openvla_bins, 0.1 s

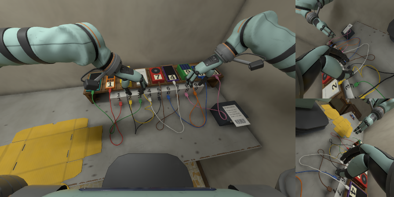R 194 -59 399, 0 59 81, -99 9 -7, 25, tips 13 20 104, 20 58 105, 5 58 105. L -47 -23 368, 0 59 81, -98 18 -13, 25, tips 13 -21 104, 20 -58 105, 5 -58 105. Base. Head 0 48. Camera 537, 0 -59 -81

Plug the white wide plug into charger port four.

done
